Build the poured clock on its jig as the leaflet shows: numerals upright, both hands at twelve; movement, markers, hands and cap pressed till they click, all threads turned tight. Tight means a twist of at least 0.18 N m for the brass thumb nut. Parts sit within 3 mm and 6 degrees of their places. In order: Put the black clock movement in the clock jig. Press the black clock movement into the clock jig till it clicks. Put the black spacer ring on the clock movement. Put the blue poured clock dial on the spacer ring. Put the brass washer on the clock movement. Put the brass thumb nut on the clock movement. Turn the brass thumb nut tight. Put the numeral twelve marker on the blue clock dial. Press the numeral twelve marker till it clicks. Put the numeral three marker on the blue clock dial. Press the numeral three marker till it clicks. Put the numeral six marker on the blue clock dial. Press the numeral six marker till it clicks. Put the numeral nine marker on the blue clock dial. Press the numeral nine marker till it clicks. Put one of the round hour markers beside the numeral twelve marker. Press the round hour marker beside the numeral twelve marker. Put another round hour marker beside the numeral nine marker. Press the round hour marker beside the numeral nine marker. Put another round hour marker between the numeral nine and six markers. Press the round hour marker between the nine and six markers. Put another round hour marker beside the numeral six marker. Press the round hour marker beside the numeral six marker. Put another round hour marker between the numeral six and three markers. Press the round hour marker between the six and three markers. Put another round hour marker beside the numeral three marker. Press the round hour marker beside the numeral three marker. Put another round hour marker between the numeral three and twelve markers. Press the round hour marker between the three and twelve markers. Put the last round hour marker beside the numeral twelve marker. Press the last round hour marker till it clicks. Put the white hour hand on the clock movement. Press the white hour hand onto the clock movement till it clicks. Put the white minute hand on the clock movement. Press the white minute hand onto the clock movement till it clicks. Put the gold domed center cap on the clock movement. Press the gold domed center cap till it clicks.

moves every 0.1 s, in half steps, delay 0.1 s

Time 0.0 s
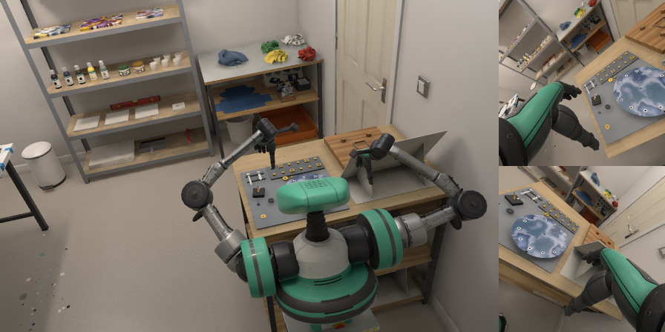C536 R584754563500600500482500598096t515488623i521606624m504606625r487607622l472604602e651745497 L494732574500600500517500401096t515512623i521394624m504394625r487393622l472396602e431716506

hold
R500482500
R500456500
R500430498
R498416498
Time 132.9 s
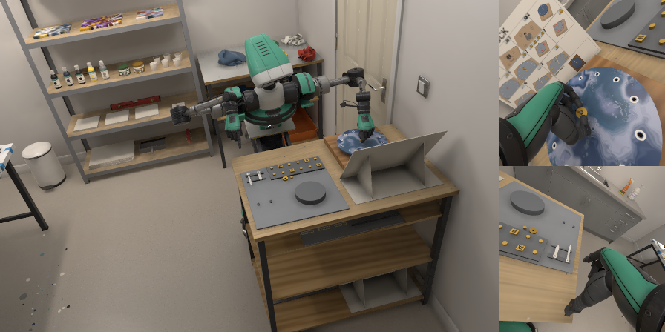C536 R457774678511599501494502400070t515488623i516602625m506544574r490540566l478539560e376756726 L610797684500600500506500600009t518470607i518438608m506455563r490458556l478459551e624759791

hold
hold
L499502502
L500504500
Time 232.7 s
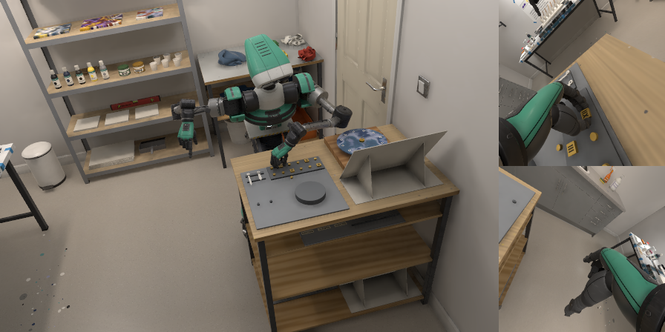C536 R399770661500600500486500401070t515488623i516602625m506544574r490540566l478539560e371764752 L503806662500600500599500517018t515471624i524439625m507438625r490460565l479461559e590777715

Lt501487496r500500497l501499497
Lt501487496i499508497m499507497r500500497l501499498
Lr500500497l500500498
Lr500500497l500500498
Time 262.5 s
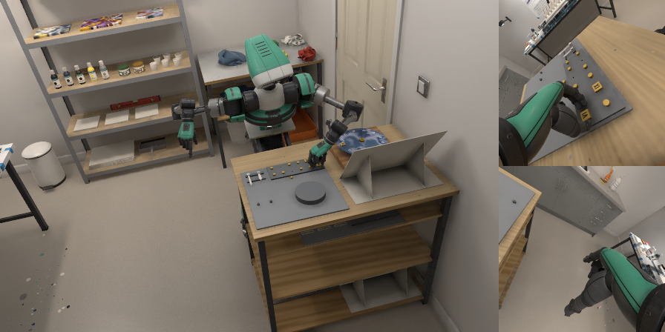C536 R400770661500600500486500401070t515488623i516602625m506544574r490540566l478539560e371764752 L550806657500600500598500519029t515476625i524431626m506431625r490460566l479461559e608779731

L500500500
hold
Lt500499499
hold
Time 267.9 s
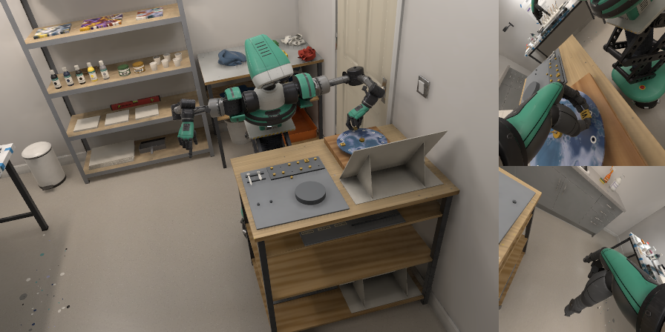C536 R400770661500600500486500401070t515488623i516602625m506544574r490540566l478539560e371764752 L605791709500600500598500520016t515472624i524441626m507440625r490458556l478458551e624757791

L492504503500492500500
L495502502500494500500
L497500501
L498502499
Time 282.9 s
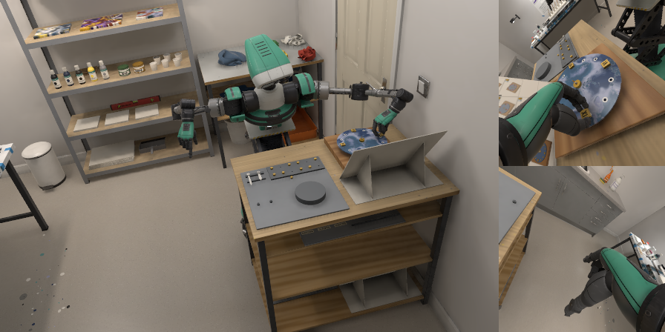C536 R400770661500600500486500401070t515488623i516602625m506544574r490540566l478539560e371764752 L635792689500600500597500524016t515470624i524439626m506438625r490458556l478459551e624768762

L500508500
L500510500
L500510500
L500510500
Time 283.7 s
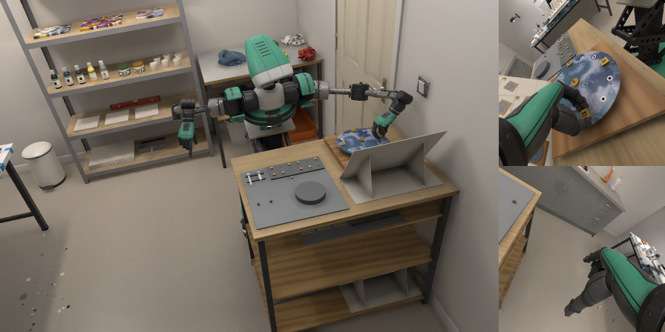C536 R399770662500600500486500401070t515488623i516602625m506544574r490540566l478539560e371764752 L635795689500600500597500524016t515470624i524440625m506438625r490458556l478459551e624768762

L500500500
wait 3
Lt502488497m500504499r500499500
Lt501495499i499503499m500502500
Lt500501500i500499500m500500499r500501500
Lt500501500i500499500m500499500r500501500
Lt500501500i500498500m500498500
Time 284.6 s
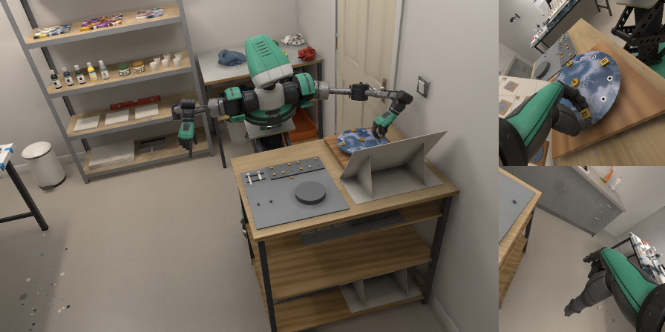C536 R400770661500600500486500401070t515488623i516602625m506544574r490540566l478539560e371764752 L635795689500600500597500524019t515472624i524438626m507438625r490458556l478459551e624768762

Lt500502500i500498500m500498500
Lt500503500i500496500m500496500
Lm500497500
Lt500501500i500496500
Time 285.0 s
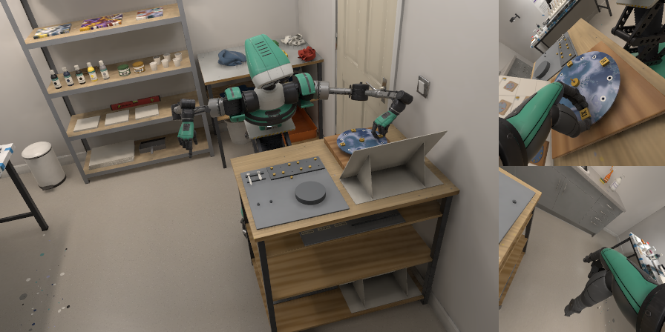C536 R400770661500600500486500401070t515488623i516602625m506544574r490540566l478539560e371764752 L635795689500600500597500524024t515474624i524436625m507434625r490458556l478459551e624768762

hold
hold
L500492500
L500480500
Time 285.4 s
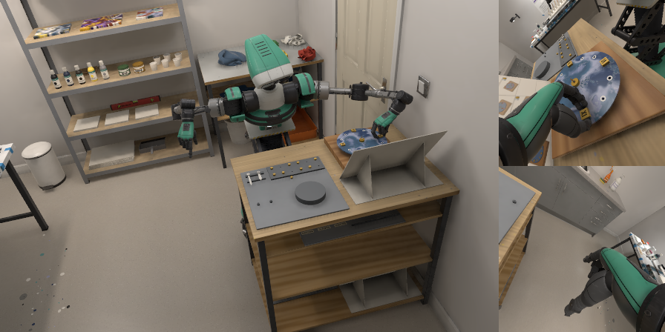C536 R400770661500600500486500401070t515488623i516602625m506544574r490540566l478539560e371764752 L635794689500600500597500524027t515475624i524433625m507433625r490458556l478459551e624768762

L494478499i500498500r500501502l500501501
L486486496i500499500m500499500r500503503l500502505
L477496492r500501506l500501504
L470502488
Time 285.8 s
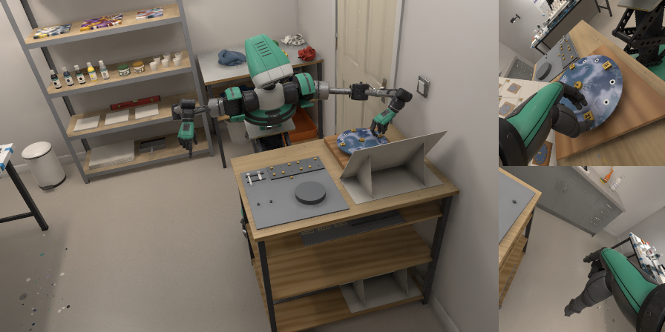C536 R400770661500600500486500401070t515488623i516602625m506544574r490540566l478539560e371764752 L632791688500600500597500524028t515475624i524432625m507432625r490460560l478460555e624768762

L476504489r500501503l501500502
L489506495r500500502
L496508498r500500502l500500502
L499508502t500499500r500500502l500500502
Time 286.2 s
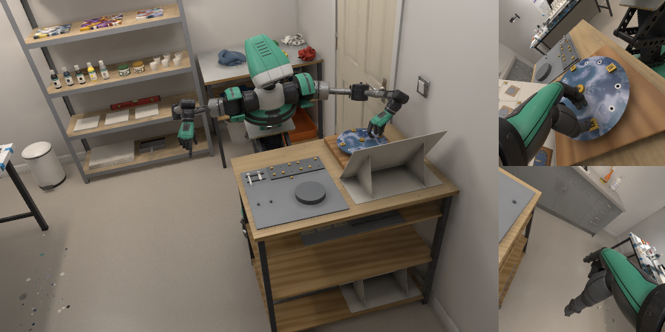C536 R400770661500600500486500401070t515488623i516602625m506544574r490540566l478539560e371764752 L629792687500600500597500524028t515475624i524432625m507432625r490460563l479460556e624769762

L500510500r500500502
L500514500l500500502
L501518498
L503520499t501498500
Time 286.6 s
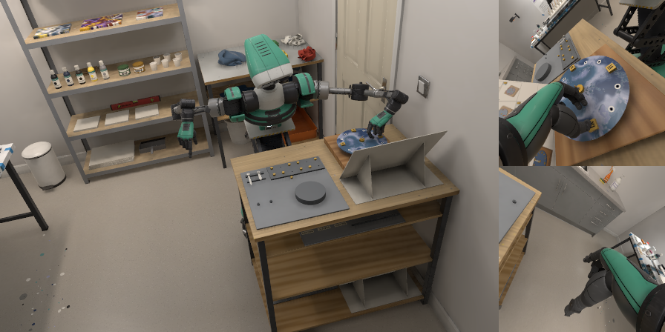C536 R399770662500600500486500401070t515488623i516602625m506544574r490540566l478539560e371764752 L629793687501600500597499524028t514475624i524432625m507432625r490460566l478460559e624769762

L503520499l501501500
Ll501501500
Lt501497500
Lt502497500
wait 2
L501506498
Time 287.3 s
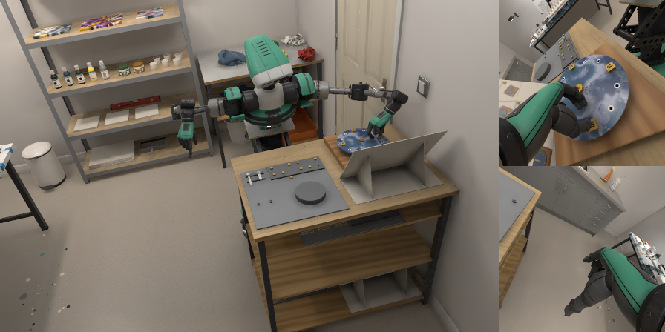C536 R399770662500600500486500401070t515488623i516602625m506544574r490540566l478539560e371764752 L629793687502600499597498524028t514475624i524432625m507432625r490460566l479461559e624769762

L501492498t502497500
L498474499t502496500
L490458498t500498500
L457462489499498502500t500496499i499503499m500502499
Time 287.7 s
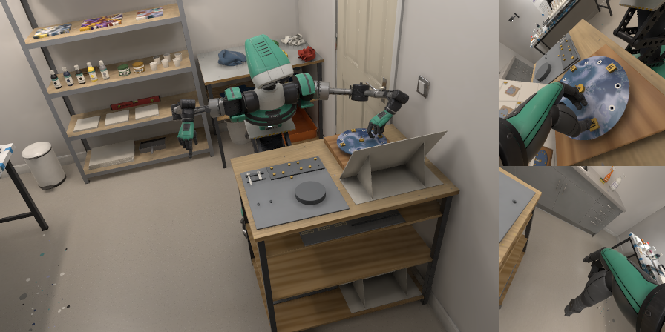C536 R400770661500600500486500401070t515488623i516602625m506544574r490540566l478539560e371764752 L629791687501600500597499524025t516473624i524432625m507432625r490460566l479461559e624768761

L425474476500496500500t499501500i500502500m500501500
L404488468500496500500
L398496468500494500500e499502493
L395500468e498502490
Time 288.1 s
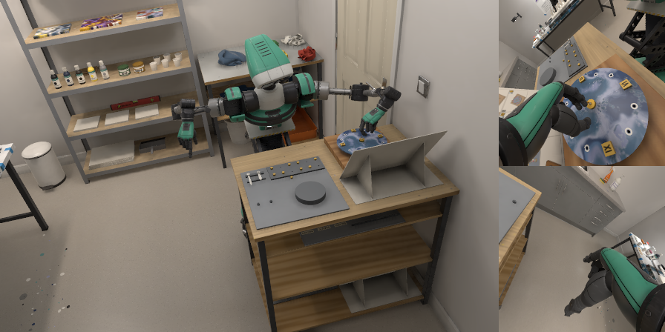C536 R399769662500600500486500401070t515488623i516602625m506544574r490540566l478539560e371764752 L615785683501600500597499526023t516472624i524434625m507433625r490460566l479461559e624769760

L395500468499496502500
L395500466499494502500
L395500466499494502500
L395500466499496502500
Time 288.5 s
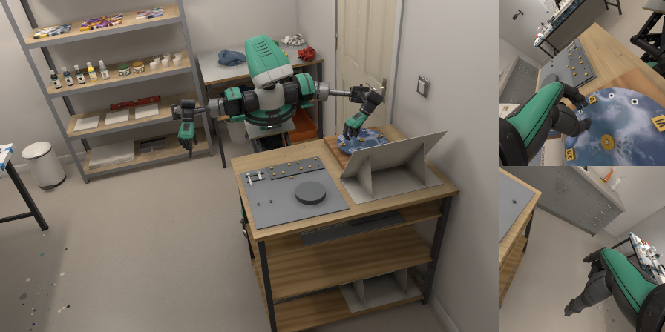C536 R400769662500600500486500401070t515488623i516602625m506544574r490540566l478539560e371764752 L593785677501600500595499530024t515473624i524434625m507433625r490460566l479461559e623770756

L395500466499496502500
L396500467500494500500e480504453
L396500467500494500500e477500450
L395500468498496499500
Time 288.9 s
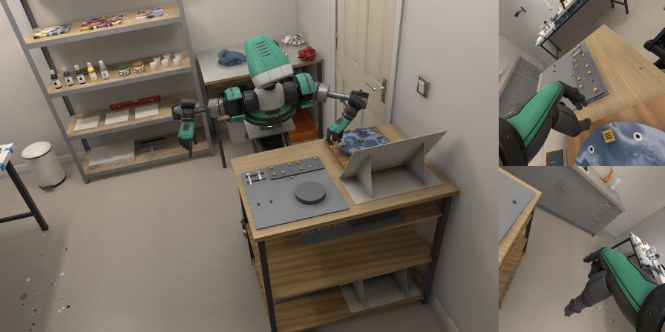C536 R400769661500600500486500401070t515488623i516602625m506544574r490540566l478539560e371764752 L571785670500600501594499533024t515473624i524434625m507433625r490460566l479461559e619772746

L395502468497496501500
L396500467499494502500
L396500467499494502500
L396500467498496499500
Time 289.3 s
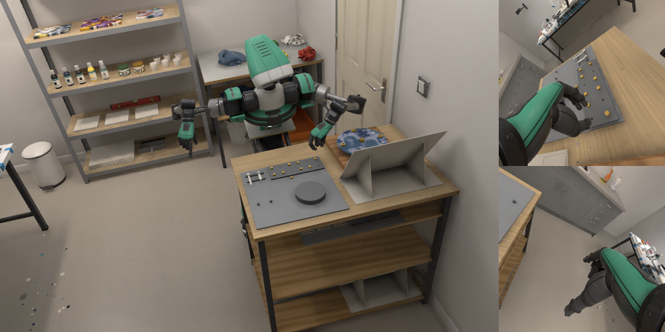C536 R400770661500600500486500401070t515488623i516602625m506544574r490540566l478539560e371764752 L549785663500600501593500536024t515473624i524434625m507433625r490460566l479461559e611772733

L396500467498496499500e448490442
L396500467500494500500e444486445
L396498467499494502500e440486445
L396500467497496501500e434490447
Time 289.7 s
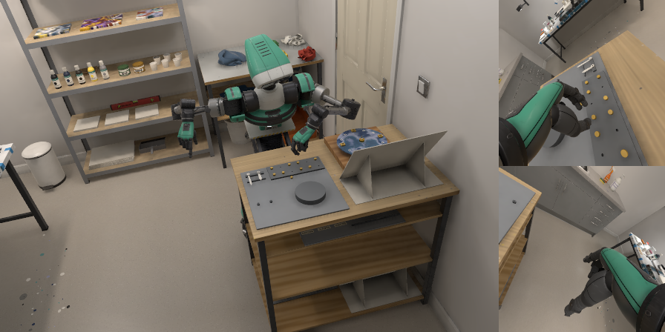C536 R400769661500600500486500401070t515488623i516602625m506544574r490540566l478539560e371764752 L524785656500600501592499540024t515473624i524434625m507433625r490460566l479461559e597770718

L396502467497496501500e430488452
L398512468498494499500
L406526469498494499500
L430552476
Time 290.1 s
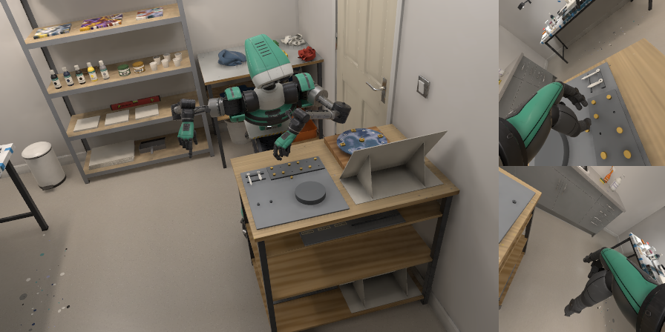C536 R400769661500600500486500401070t515488623i516602625m506544574r490540566l478539560e371764752 L505786650500600501590499543024t515473624i524434625m507433625r490460566l479461559e585768711

L458574485
L484572492
L496552498
L502528501
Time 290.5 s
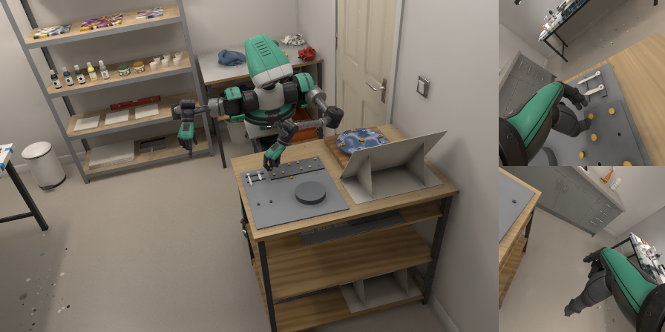C536 R399770661500600500486500401070t515488623i516602625m506544574r490540566l478539560e371764752 L494798647501600501590499544024t515473624i524434625m507433625r490460566l479461559e577773708

L502512501
hold
hold
hold
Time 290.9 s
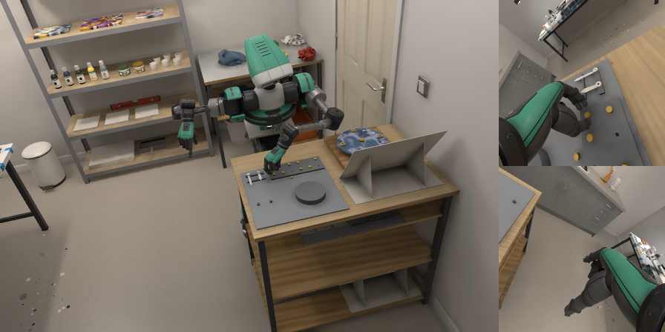C536 R400770661500600500486500401070t515488623i516602625m506544574r490540566l478539560e371764752 L494802647500600500590500544024t515473624i524434625m507433625r490460566l479461559e578775709

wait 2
L500502500
L500506500
L501510498
L501510498
L499510497
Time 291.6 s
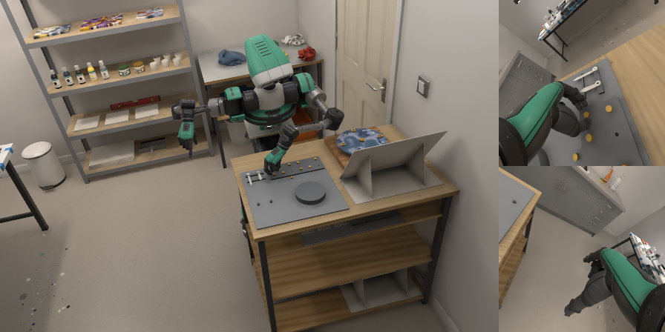C536 R400770661500600500486500401070t515488623i516602625m506544574r490540566l478539560e371764752 L494804647500600500590500544024t515473624i524434625m507433625r490460566l479461559e578776709

L499510497
L501510498
L500508500
L500506500e504498500
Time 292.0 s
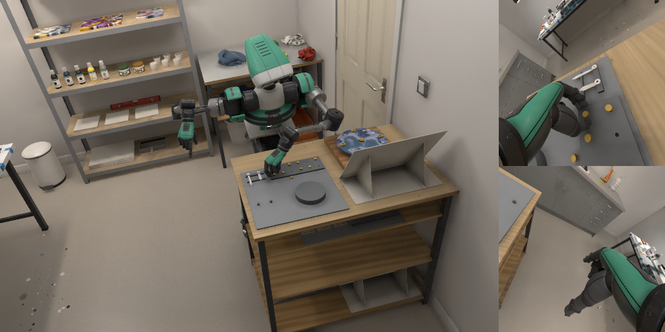C536 R399770661500600500486500401070t515488623i516602625m506544574r490540566l478539560e371764752 L494806646500600500590500544024t515473624i524434625m507433625r490460566l479461559e578777709

L500506500e504498500
L502498501i500499500e499504502
hold
L500500500
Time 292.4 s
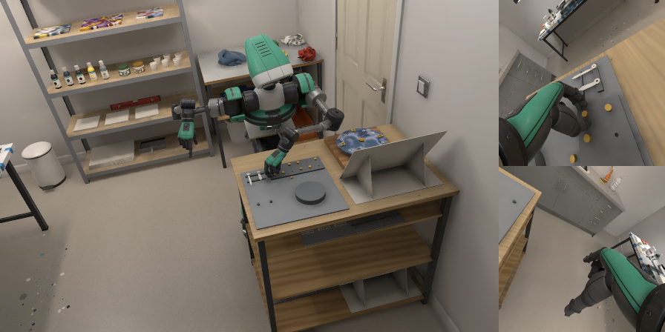C536 R399769662500600500486500401070t515488623i516602625m506544574r490540566l478539560e371764752 L494806646500600500590500544024t515473624i524434625m507433625r490460566l479461559e578777709

hold
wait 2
Lt500497500i500503500m500504500
Lt500496500i500504500m500505500
Lt500496500i500504500m500505500
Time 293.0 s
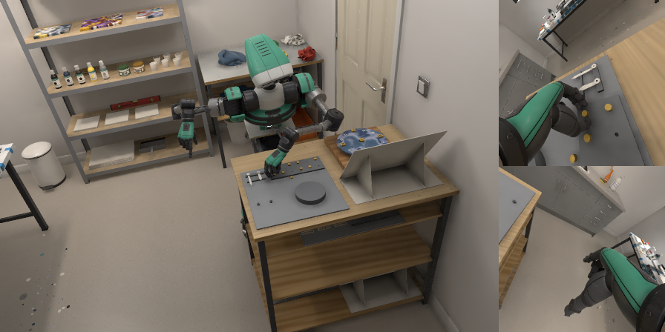C536 R400770661500600500486500401070t515488623i516602625m506544574r490540566l478539560e371764752 L494806646500600500590500544023t515472624i524434625m507434625r490460566l479461559e578777709

Lt500496500i500504500m500505500
Lt500496500i500504500m500505500
Lt500496500i500505500m500504500
Lt500496500i500505500
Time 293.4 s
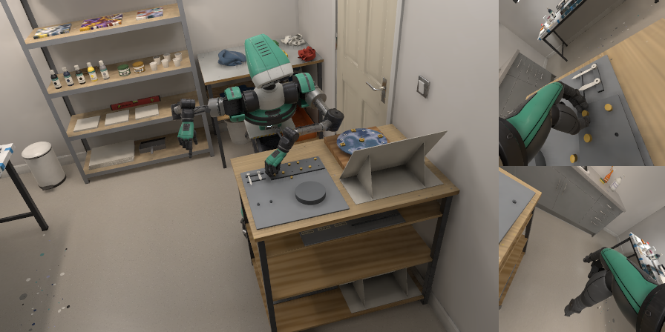C536 R400770661500600500486500401070t515488623i516602625m506544574r490540566l478539560e371764752 L494806646500600500590500544012t515467624i524439625m507441625r490460566l479461559e578777709

Lt500498499i499500500
Lt500494498i499501499m499503498r500499499l500500499
Lt500490496i499502498m499505497r500500497l500500497
Ll501500497
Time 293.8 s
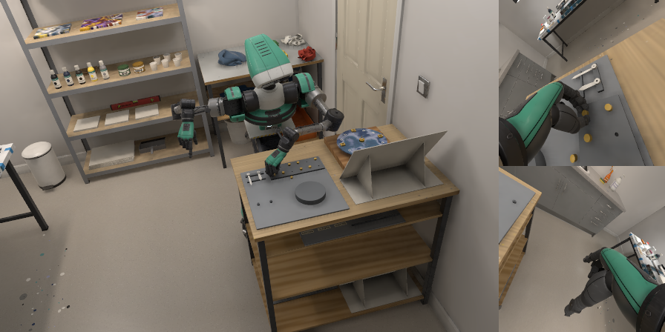C536 R400770661500600500486500401070t515488623i516602625m506544574r490540566l478539560e371764752 L494806646500600500590500544008t516465624i523442625m506442625r490460565l479461559e578777709

Lt500491497i500503499m500505498r500500497
Lr500500497l501499498
Ll500500498
Lm500506498r500500497l500500498
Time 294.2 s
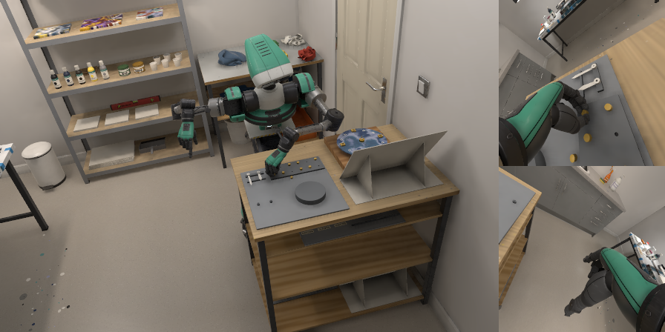C536 R400770661500600500486500401070t515488623i516602625m506544574r490540566l478539560e371764752 L494806646500600500590500544006t516464623i524443624m506443625r491460562l480461556e578777709

L500496500l500500498
L500488500r500499497l500499498
L500478500
L499466502
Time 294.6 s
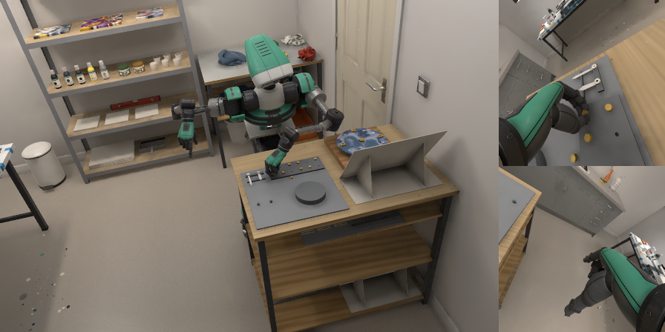C536 R400770661500600500486500401070t515488623i516602625m506544574r490540566l478539560e371764752 L494805646500600500590500544006t516464623i524443624m506443625r491460559l479460553e578777709

L504450502500498500500r499499499l500499499
L516432503
L537428506500496500500
L570448511500488500500t499492498i499503499r500499499l500499499
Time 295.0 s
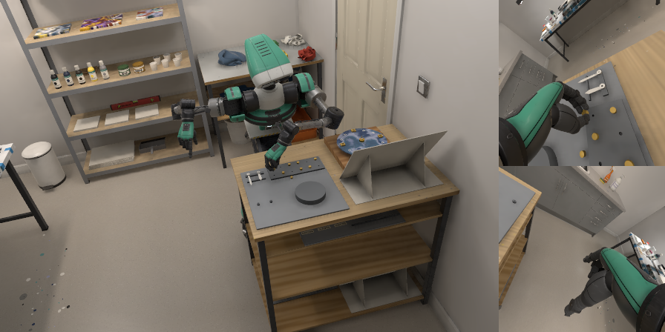C536 R399770661500600500486500401070t515488623i516602625m506544574r490540566l478539560e371764752 L496794647500600500589500545006t516464623i524443624m506443625r490459557l479459552e579771708

L597474515500482500500e572492534
L611492517502480501500e582500547
L610498519502480501500
L609500518500482500500
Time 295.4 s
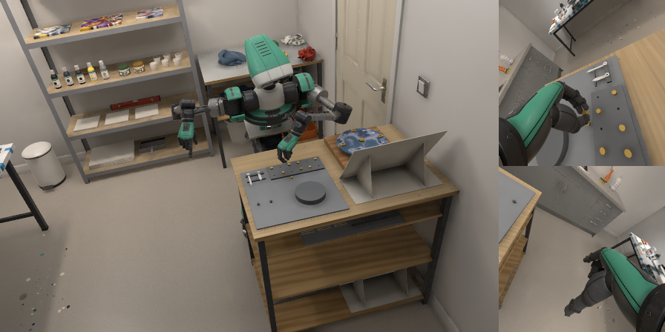C536 R400770661500600500486500401070t515488623i516602625m506544574r490540566l478539560e371764752 L514788649500600500584500554006t516464624i523443624m506443625r490458556l478458551e591770714

L609500518501482498500
L610498516503482499500
L610500516502482501500
L609500518500482500500e552496564
